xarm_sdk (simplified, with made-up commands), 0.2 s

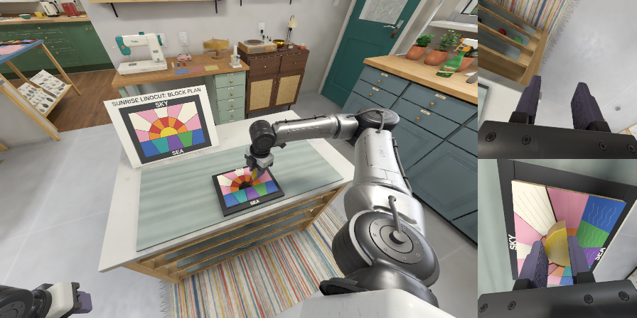R 331 -441 834, 0 0 -100, -94 34 0, 29. L 520 132 821, 0 1 -100, 35 94 1, 42. Base. Head -60 47. Camera 200 -69 1322, 34 -59 -74, -87 -50 0
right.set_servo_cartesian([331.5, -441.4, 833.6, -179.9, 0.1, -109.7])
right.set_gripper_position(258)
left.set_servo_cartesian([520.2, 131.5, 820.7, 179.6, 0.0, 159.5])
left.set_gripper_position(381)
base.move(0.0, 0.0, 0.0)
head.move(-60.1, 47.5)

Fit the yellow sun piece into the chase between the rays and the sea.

right.set_servo_cartesian([345.4, -411.4, 828.6, -179.9, 0.1, -118.2])
right.set_gripper_position(205)
left.set_servo_cartesian([520.3, 131.6, 820.7, 179.6, 0.1, 159.5])
base.move(-0.2, -0.2, 0.0)
head.move(-60.0, 47.5)
